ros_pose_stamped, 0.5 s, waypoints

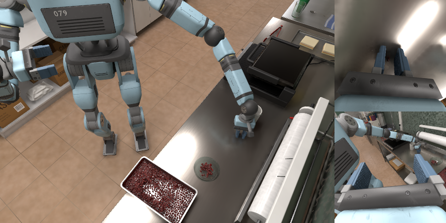R 464 -54 533, -29 95 -7, 96 29 -5, 94. L 563 717 19, 26 -9 -96, -34 -94 0, 22. Camera 1101 253 1023, -59 8 -80, 15 99 0
right_pose: {position: {x: 0.4644, y: -0.0543, z: 0.5329}, orientation: {x: -0.450, y: -0.576, z: -0.392, w: 0.558}}
right_gripper: {position: 0.0940}
left_pose: {position: {x: 0.5631, y: 0.7169, z: 0.0194}, orientation: {x: 0.975, y: -0.173, z: 0.137, w: 0.024}}
left_gripper: {position: 0.0219}

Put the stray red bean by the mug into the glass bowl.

right_pose: {position: {x: 0.4646, y: -0.0543, z: 0.5328}, orientation: {x: -0.450, y: -0.576, z: -0.392, w: 0.558}}
left_pose: {position: {x: 0.5630, y: 0.7169, z: 0.0169}, orientation: {x: 0.975, y: -0.173, z: 0.137, w: 0.023}}
left_gripper: {position: 0.0069}
